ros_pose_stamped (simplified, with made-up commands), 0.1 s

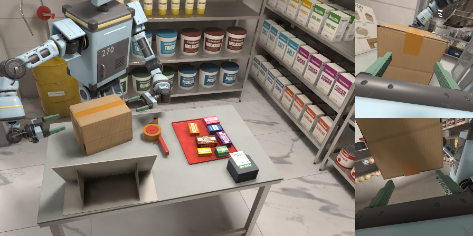R 217 -528 195, 38 92 1, -92 38 -1, 96. L 373 -146 164, -38 -92 -1, -92 38 0, 96. Base. Camera 1290 -1134 1124, -42 67 -61, 82 57 6
right_pose: {position: {x: 0.2170, y: -0.5276, z: 0.1954}, orientation: {x: -0.393, y: 0.584, z: 0.394, w: 0.591}}
right_gripper: {position: 0.0959}
left_pose: {position: {x: 0.3732, y: -0.1456, z: 0.1638}, orientation: {x: 0.394, y: -0.589, z: 0.392, w: 0.586}}
left_gripper: {position: 0.0964}
base: {forward: 0.0000, left: 0.0000, turn_left: 0.000}

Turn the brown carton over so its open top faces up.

right_pose: {position: {x: 0.2166, y: -0.5267, z: 0.1557}, orientation: {x: -0.391, y: 0.586, z: 0.391, w: 0.593}}
left_pose: {position: {x: 0.3731, y: -0.1453, z: 0.1639}, orientation: {x: 0.394, y: -0.590, z: 0.391, w: 0.586}}
base: {forward: 0.0001, left: 0.0002, turn_left: 0.000}
